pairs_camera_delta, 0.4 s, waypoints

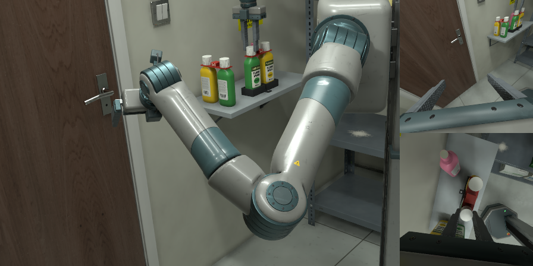R 206 -345 2084, 9 92 38, 80 16 -58, 36. L -142 -35 1286, -24 27 93, 96 -9 28, 128. Base. Camera 682, -9 -92 -38

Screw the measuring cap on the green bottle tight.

R: position x=+0 y=+0 z=+0 rotation rx=+3.5 ry=+34.3 rz=+14.2 grip=+10 | L: position x=+0 y=+0 z=+0 | base forward=+0 left=+0 turn_left=+0.0
